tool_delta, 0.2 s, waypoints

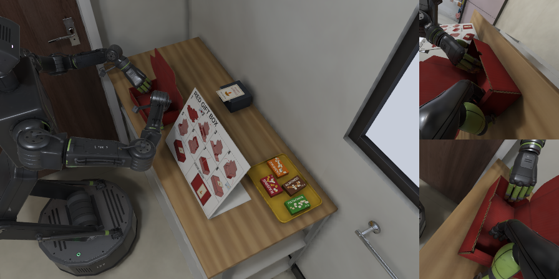R -203 1164 1004, 12 99 -11, -37 14 92, 85, tips 14 -3 125, 19 97 125, 3 96 125, -12 97 121, -28 97 106. L -293 1156 1196, 36 90 26, -57 -2 82, 5, tips 15 -38 123, 20 -57 124, 4 -58 124, -12 -60 121, -28 -59 110. Base. Camera 1188, 2 79 61, 100 -3 0

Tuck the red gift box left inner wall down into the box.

R502498508503500500498t500500500i500497501m500500501r500500500l500500500 L497501511501489499495t500492498i500503499m500504499r500502499l501502499
